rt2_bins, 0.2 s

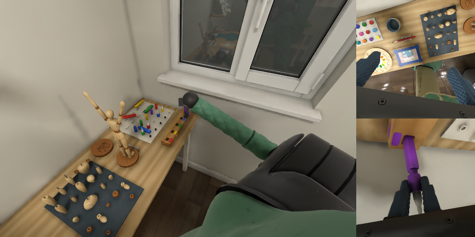R 724 -562 901, 63 -40 -67, 53 85 0, 19. L 562 309 1411, 0 0 -100, 0 -100 0, 110. Base. Head -37 43. Camera 125 -50 1512, 58 -43 -69, -60 -80 0

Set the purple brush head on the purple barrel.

0 128 129 126 128 128 128 254 128 128 128 128 128 128 0 128 128 128 128 128
